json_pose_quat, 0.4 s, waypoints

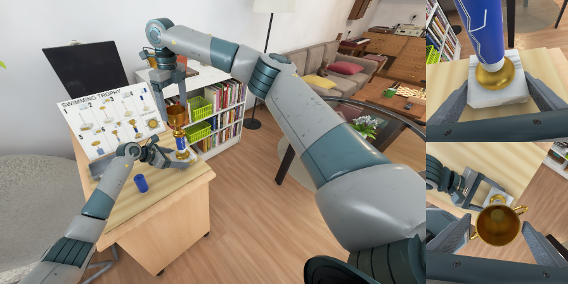R 722 -97 295, 0 1 -100, 62 -78 -1, 102. L 718 -86 29, 22 -73 -65, -96 -29 0, 100. Camera 136 -31 636, 70 -27 -66, -36 -93 0
{"right": {"position": [0.722, -0.097, 0.295], "rotation": [0.003, -0.944, -0.329, 0.000], "gripper": 0.102}, "left": {"position": [0.718, -0.086, 0.029], "rotation": [0.249, 0.730, -0.540, 0.338], "gripper": 0.100}}

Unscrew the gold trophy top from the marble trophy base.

{"right": {"position": [0.722, -0.099, 0.311], "rotation": [0.004, -0.966, -0.258, 0.000]}, "left": {"position": [0.718, -0.087, 0.030], "rotation": [0.251, 0.729, -0.539, 0.338], "gripper": 0.090}}
